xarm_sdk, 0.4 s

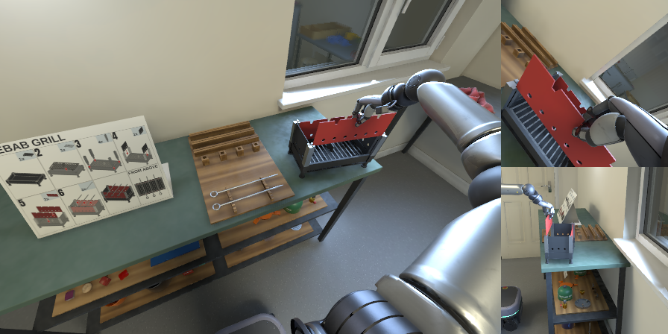R 530 -523 241, 7 5 -100, 100 0 7, 0, tips 13 34 105, 20 44 106, 5 43 105, -9 36 47. Base. Head -18 48. Camera 126 -28 622, 64 -21 -74, -31 -95 0
arm.set_servo_cartesian([529.5, -523.0, 241.2, 176.0, -2.7, 90.3])
arm.set_gripper_position(0)
arm.move_thumb(13.0, 33.5, 104.7)
arm.move_index(20.0, 44.2, 105.9)
arm.move_middle(4.6, 42.7, 104.8)
arm.move_ring(-9.1, 36.5, 47.0)
base.move(0.0, 0.0, 0.0)
head.move(-18.1, 48.0)

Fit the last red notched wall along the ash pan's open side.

arm.set_servo_cartesian([528.4, -523.0, 230.2, 176.5, -2.9, 90.3])
arm.move_thumb(13.7, 48.3, 98.8)
arm.move_index(18.5, 38.2, 103.7)
arm.move_middle(4.6, 36.7, 101.8)
arm.move_ring(-8.6, 36.0, 47.0)
